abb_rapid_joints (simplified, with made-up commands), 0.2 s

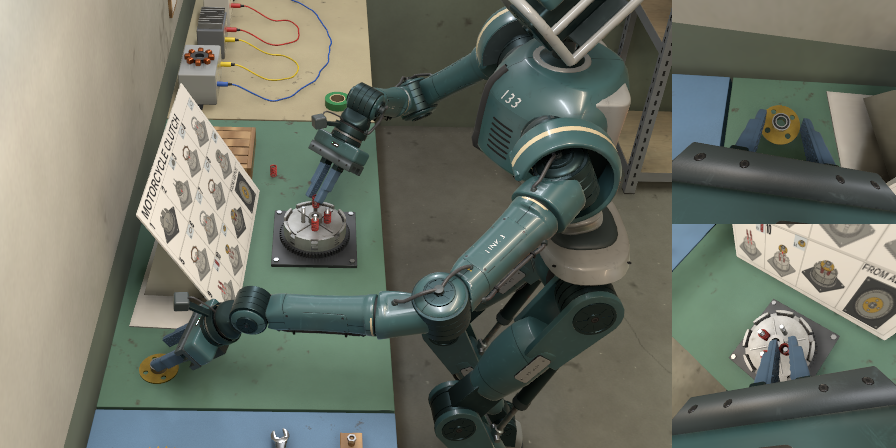R joints 39 27 -47 120 -140 81 18, 458 -23 98, 45 46 -76, 71 -70 -1, 14. L joints 64 44 -69 57 -104 32 -3, 712 359 47, 74 -17 -66, -22 -98 0, 48. Torso joints 377. Base. Camera 465 1459 1236, -3 -77 -63, -100 1 3
T_ROB_R: MoveAbsJ [38.6,26.7,-47.0,119.8,-139.6,81.1,17.7], v10, fine, tool0;
T_ROB_R: g_MoveTo 13.9;
T_ROB_L: MoveAbsJ [63.7,43.9,-69.3,57.0,-104.3,32.5,-3.2], v10, fine, tool0;
T_ROB_L: g_MoveTo 48.3;
Set_torso [377.0];
Set_base [0.0,0.0,0.0];

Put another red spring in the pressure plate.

T_ROB_R: MoveAbsJ [36.9,27.2,-47.8,118.9,-141.0,78.8,17.1], v80, fine, tool0;
T_ROB_R: g_MoveTo 10.7;
Set_base [-0.1,0.0,0.0];
